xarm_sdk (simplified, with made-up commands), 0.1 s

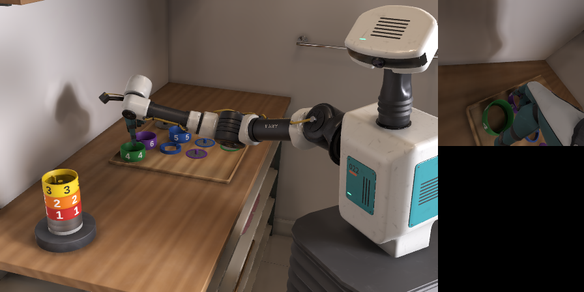R 354 -804 889, -1 0 -100, -17 -99 0, 68, tips 15 -10 124, 15 103 125, 7 43 74, -10 41 66, -21 39 59. Base. Camera 784 638 1543, -43 -80 -42, -89 45 4
arm.set_servo_cartesian([354.3, -804.1, 888.5, 180.0, 0.7, -9.7])
arm.set_gripper_position(598)
arm.move_thumb(15.3, -9.5, 123.8)
arm.move_index(15.1, 102.7, 124.7)
arm.move_middle(6.6, 43.4, 73.8)
arm.move_ring(-9.8, 40.5, 66.1)
arm.move_little(-21.4, 38.8, 59.3)
base.move(0.0, 0.0, 0.0)

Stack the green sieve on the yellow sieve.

arm.set_servo_cartesian([354.4, -805.3, 880.1, 179.6, 0.7, -9.6])
arm.move_thumb(15.3, -9.7, 124.3)
arm.move_index(15.3, 103.3, 124.7)
arm.move_middle(6.6, 43.4, 73.9)
arm.move_ring(-9.8, 40.5, 66.2)
arm.move_little(-20.5, 38.8, 58.9)
